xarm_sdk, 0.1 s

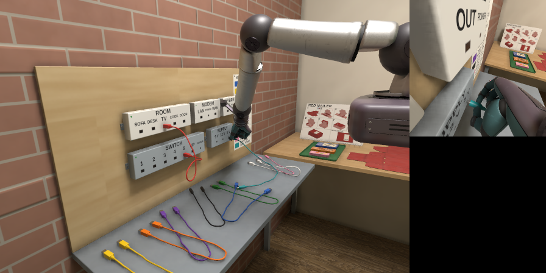R 675 -238 979, 49 0 -87, 0 -100 0, 1, tips 17 34 107, 19 55 109, 6 45 62, -10 44 56, -22 42 50. Base. Camera 79 723 1278, 61 -76 -24, -79 -62 -4
arm.set_servo_cartesian([675.3, -238.2, 979.3, -179.9, -29.0, 0.3])
arm.set_gripper_position(9)
arm.move_thumb(17.3, 34.2, 106.6)
arm.move_index(18.5, 55.4, 108.5)
arm.move_middle(6.2, 44.9, 61.9)
arm.move_ring(-10.3, 43.7, 55.5)
arm.move_little(-22.1, 41.8, 50.4)
base.move(0.0, 0.0, 0.0)

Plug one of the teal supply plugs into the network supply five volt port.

arm.set_servo_cartesian([677.3, -238.2, 983.6, -179.9, -29.1, 0.2])
arm.set_gripper_position(4)
arm.move_thumb(21.3, 59.2, 89.6)
arm.move_index(24.5, 31.4, 87.5)
arm.move_middle(6.1, 44.9, 62.9)
arm.move_ring(-10.5, 43.4, 54.6)
arm.move_little(-21.6, 42.0, 50.1)
